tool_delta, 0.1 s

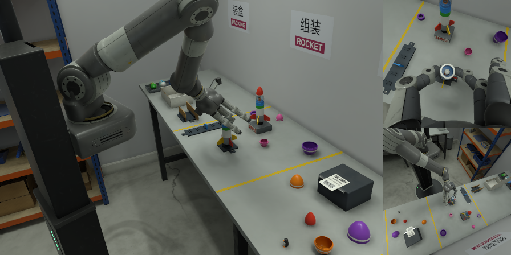R 81 600 1230, 52 78 35, 58 -3 -81, 29, tips 0 -27 175, 30 107 171, 0 25 177, -30 95 177. Camera 742, -4 46 89, 100 10 0

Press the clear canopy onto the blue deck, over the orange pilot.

R501500498500500500485t500531487i500501500m500453475r500500500
